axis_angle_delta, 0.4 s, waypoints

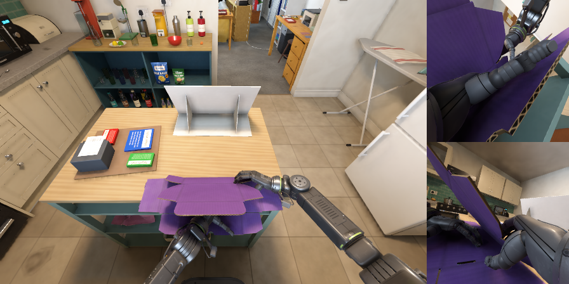R 445 -106 898, -10 75 -65, 57 58 58, 45, tips 12 11 104, 18 69 105, 3 68 105, -10 68 102, -23 70 92. L 398 -21 838, 53 -31 -79, -68 40 -61, 76, tips 103 -4 28, 18 -91 103, 3 -94 104, -11 -90 102, -25 -88 85. Base. Head 0 47. Camera 131 -1 1492, 68 0 -73, 0 -100 0

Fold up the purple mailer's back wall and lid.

right position: 0.8 0.4 0.7; rotation: 0.69 0.71 -0.17 13.5; gripper: 3.7; thumb: 0.1 0.0 0.0; index: 0.0 -1.0 -0.1; middle: 0.1 -0.5 -0.1; ring: 0.0 0.0 0.0; little: 0.0 -0.1 0.0
left position: 0.0 0.0 -0.2; rotation: 0.40 0.76 -0.50 1.4; gripper: 7.4; thumb: 0.0 0.1 -0.1; index: -0.1 0.3 0.1; middle: 0.0 0.1 0.1; ring: 0.1 0.0 0.1; little: 0.1 0.0 0.0
base: 0.0 0.0 0.0
